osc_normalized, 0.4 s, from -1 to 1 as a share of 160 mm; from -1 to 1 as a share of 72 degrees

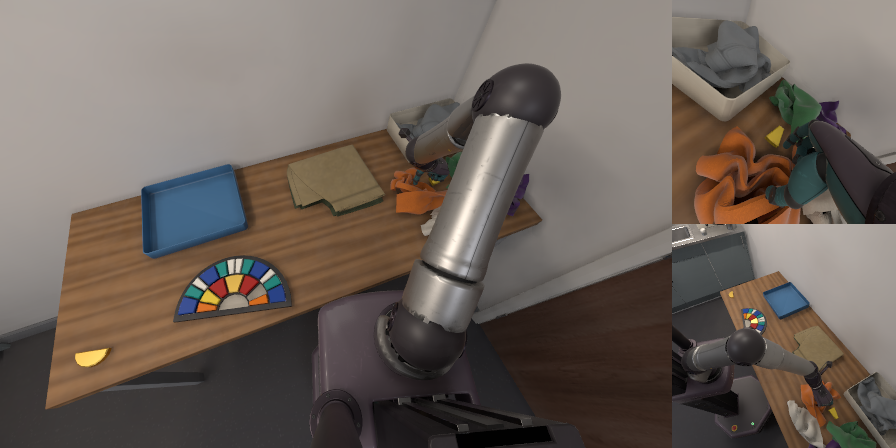R 583 -206 77, 6 4 -100, 39 -92 -1, 41, tips 15 8 124, 15 85 126, 6 43 74, -10 40 66, -21 39 59. Base. Camera 9 148 804, 49 -4 -87, -7 -100 0

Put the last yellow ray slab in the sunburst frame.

[0.179, -0.302, -0.164, -0.014, 0.032, -0.022, 0.15, 0.000, 0.000, 0.000, 0.000, 0.000, 0.000, 0.000, 0.000, 0.000, 0.000, 0.000, 0.000, 0.000, 0.000, 0.000, 0.000, 0.000, 0.000]
